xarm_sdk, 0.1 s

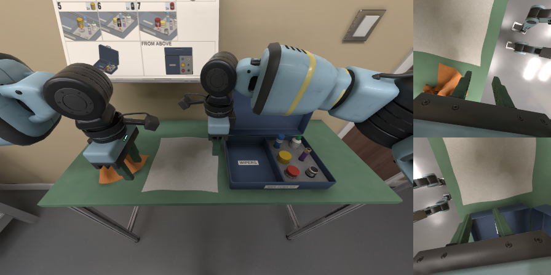R 504 -26 149, -1 1 -100, 100 0 -1, 44. L 424 195 150, -1 0 -100, -100 0 1, 44. Base. Head 0 44. Camera 217 0 458, 72 0 -69, 0 -100 0
right.set_servo_cartesian([503.6, -25.6, 149.3, -179.5, -0.5, 90.0])
right.set_gripper_position(343)
left.set_servo_cartesian([423.6, 195.3, 150.0, 179.6, -0.1, -90.1])
left.set_gripper_position(341)
base.move(0.0, 0.0, 0.0)
head.move(0.1, 44.0)

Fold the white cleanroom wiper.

right.set_servo_cartesian([506.6, -25.6, 136.3, -179.5, -0.5, 90.0])
left.set_servo_cartesian([432.6, 195.3, 139.9, 179.6, -0.1, -90.1])
base.move(0.1, -0.1, 0.0)
